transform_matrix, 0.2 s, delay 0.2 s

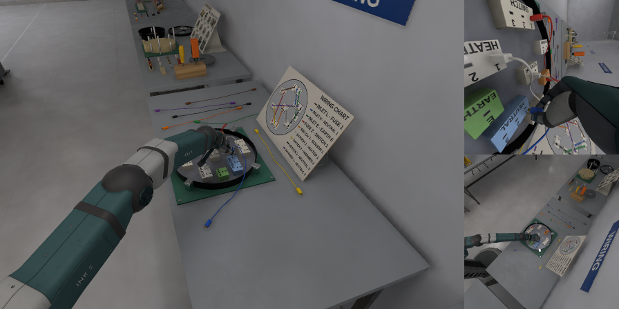R 688 -558 81, -1 -67 -75, 100 5 -5, 1, tips 15 35 125, 17 58 125, 6 45 63. Base. Camera -102 -298 766, 73 -24 -65, -31 -95 0
matrix: -0.073 0.997 -0.008 0.688 0.745 0.049 -0.666 -0.558 -0.663 -0.054 -0.746 0.081; gripper: 0.001; thumb: 0.015 0.035 0.125; index: 0.017 0.058 0.125; middle: 0.006 0.045 0.063
base: 0.000 0.000 0.000

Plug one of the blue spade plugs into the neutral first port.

matrix: 0.010 0.999 0.040 0.687 0.727 0.020 -0.687 -0.558 -0.687 0.036 -0.726 0.069; gripper: 0.000; thumb: 0.017 0.045 0.122; index: 0.018 0.049 0.122
